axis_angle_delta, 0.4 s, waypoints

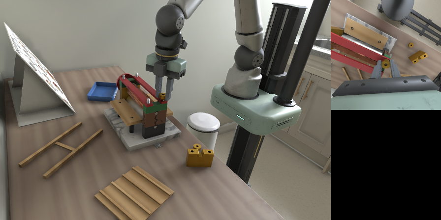R 489 72 170, 0 0 -100, -52 86 0, 23. Base. Camera 851 637 506, -48 -72 -50, -86 51 8

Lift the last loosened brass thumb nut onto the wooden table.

position: 0.1 0.1 0.2; rotation: 0.00 0.00 1.00 47.2; gripper: 0.0
base: 0.0 0.0 0.0
